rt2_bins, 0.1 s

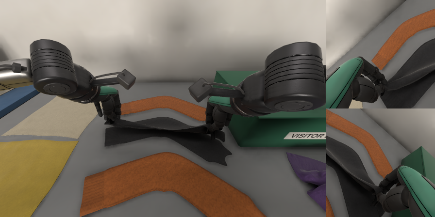R 493 -137 64, -1 1 -100, 100 1 -1, 0, tips 14 46 121, 17 60 125, 4 56 125, -13 52 122, -28 54 109. L 542 151 60, 0 1 -100, -100 -1 0, 0, tips 12 -47 121, 22 -53 125, 3 -57 126, -13 -48 122, -27 -50 109. Base. Head 0 17. Camera 250 0 322, 79 0 -61, 0 -100 0

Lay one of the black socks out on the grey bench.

0 123 128 122 128 128 128 255 128 128 128 128 128 128 128 128 128 128 128 128 128 128 128 123 128 123 128 128 128 255 128 128 128 128 128 128 128 128 128 128 128 128 128 128 128 128 128 128 128 128
